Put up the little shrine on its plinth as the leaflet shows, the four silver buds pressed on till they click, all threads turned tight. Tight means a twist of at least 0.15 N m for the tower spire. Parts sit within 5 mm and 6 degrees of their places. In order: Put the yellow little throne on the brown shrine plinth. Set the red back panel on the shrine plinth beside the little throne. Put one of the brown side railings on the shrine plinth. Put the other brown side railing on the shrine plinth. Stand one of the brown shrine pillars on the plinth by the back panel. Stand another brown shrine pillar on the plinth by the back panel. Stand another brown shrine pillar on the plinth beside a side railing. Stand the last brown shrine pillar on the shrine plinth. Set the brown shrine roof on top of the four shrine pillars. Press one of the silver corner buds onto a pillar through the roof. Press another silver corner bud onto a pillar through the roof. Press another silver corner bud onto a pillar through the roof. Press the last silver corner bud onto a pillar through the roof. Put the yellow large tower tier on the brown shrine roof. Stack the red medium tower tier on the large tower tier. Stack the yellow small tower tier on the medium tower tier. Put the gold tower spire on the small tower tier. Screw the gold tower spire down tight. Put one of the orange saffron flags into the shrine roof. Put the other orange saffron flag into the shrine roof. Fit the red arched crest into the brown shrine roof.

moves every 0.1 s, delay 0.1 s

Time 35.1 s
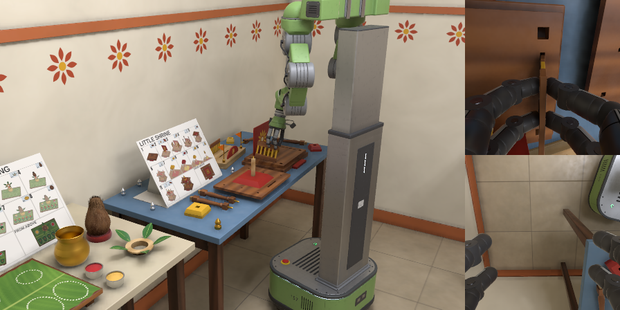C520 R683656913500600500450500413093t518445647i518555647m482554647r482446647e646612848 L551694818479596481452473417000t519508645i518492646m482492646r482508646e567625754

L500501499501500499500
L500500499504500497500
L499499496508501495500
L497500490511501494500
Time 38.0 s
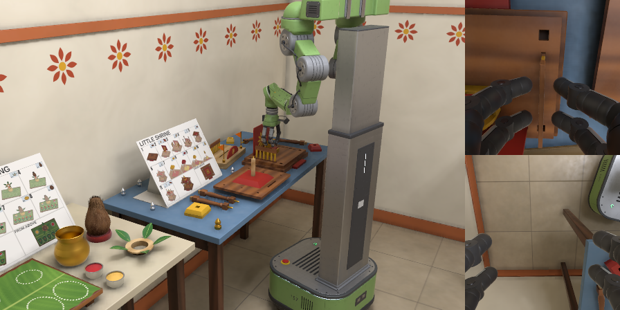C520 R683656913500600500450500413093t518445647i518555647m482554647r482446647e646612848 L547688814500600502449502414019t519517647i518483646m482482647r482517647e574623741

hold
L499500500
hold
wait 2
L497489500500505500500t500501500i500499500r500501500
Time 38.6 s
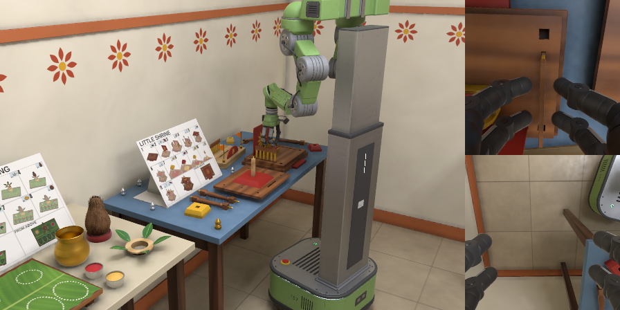C520 R683656913500600500450500413093t518445647i518555647m482554647r482446647e646612848 L547688814500600502449502414019t519517647i518483646m482482647r482517647e574623741

L492477500500511500500
L480469502500518500500
L467468504499523500500
L455472507499525500500
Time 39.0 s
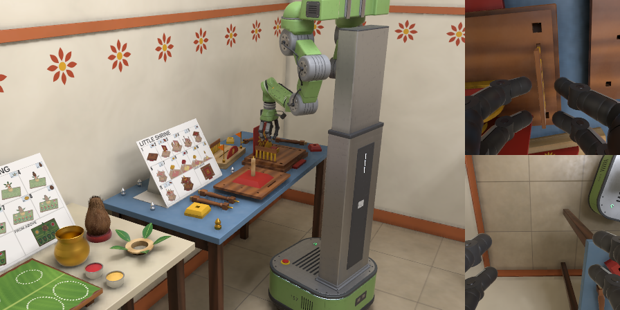C520 R683656913500600500450500413093t518445647i518555647m482554647r482446647e646612848 L543680815501600502436502423020t519518647i518482646m482482647r482518647e575621743

L448479510499524500500
L444487512499523501500
L444493514500522501500
L445498517500521501500
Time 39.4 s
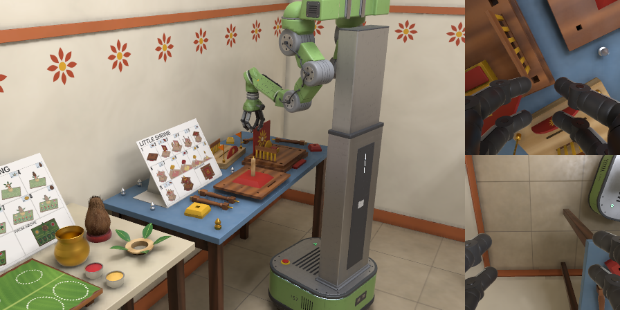C520 R683656913500600500450500413093t518445647i518555647m482554647r482446647e646612848 L522671819501600501413502451020t519518647i518482646m482482647r482518647e568622759

L445502520500521501500
L448507524500521501500
L451511526500521502500
L453516529501522502500
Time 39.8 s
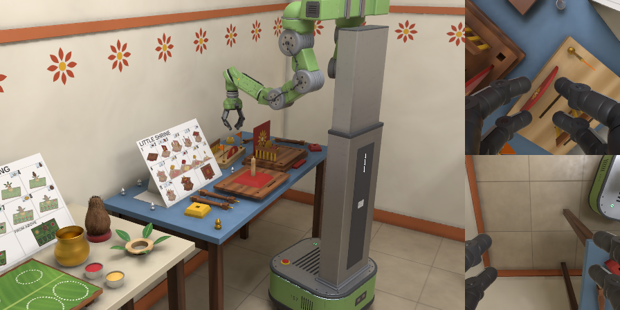C520 R683656913500600500450500413093t518445647i518555647m482554647r482446647e646612848 L498672827502600500402502481020t519518647i518482646m482482647r482518647e552623775

L457520531501523502500
L464525531501524502500
L472529528501524502500
L483527518502520502500
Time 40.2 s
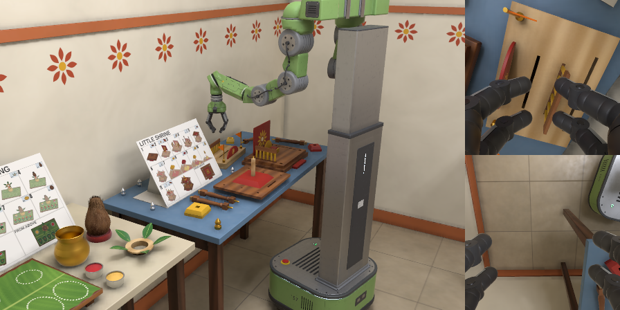C520 R683656914500600500450500413093t518445647i518555647m482554647r482446647e646612848 L479681840502600499401502516021t519518647i518482646m482482647r482518647e535622789

L492521509502515502500
L498512503501508502500
hold
hold
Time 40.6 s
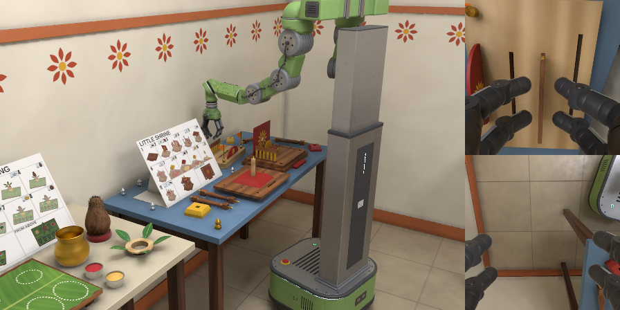C520 R683656914500600500450500413093t518445647i518555647m482554647r482446647e646612848 L474690845501600499407501538021t519518647i518482646m482482647r482518647e530622794

hold
L501514499501500501500
L501526499
L501526499
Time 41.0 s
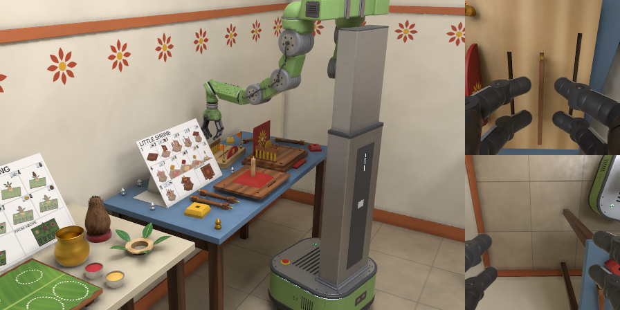C520 R683656913500600500450500413093t518445647i518555647m482554647r482446647e646612848 L474692846500600500407500538021t519518647i518482646m482482647r482518647e531623793

L500519499
L501511499
hold
hold
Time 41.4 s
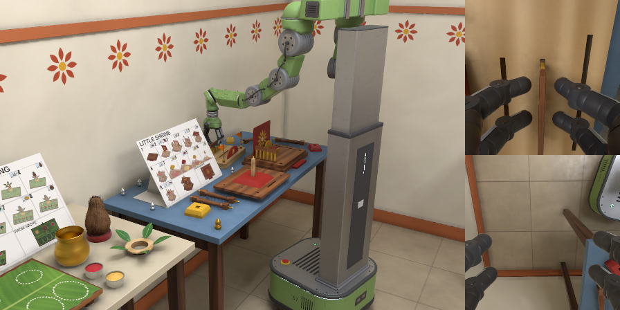C520 R683656914500600500450500413093t518445647i518555647m482554647r482446647e646612848 L474701846500600500407500538021t519518647i518482646m482482647r482518647e530624794

hold
hold
Lt500497500i500502500m500503500r500497500
Lt500495500i500504500m500505500r500495500
Lt500495500i500504500m500505500
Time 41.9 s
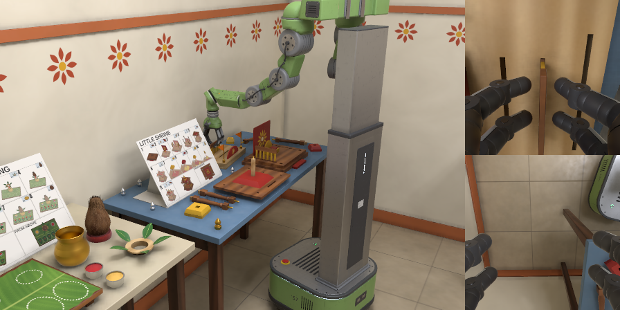C520 R683656913500600500450500413093t518445647i518555647m482554647r482446647e646612848 L474701846499600500407499538020t519518647i518482646m482483647r482518647e531624794

Lt500495500i500504500m500506500r500495500
Lt500495500i500504500m500506500r500495500
Lt500495500i500504500m500506500r500495500
Lt500495500i500505500m500506500r500495500
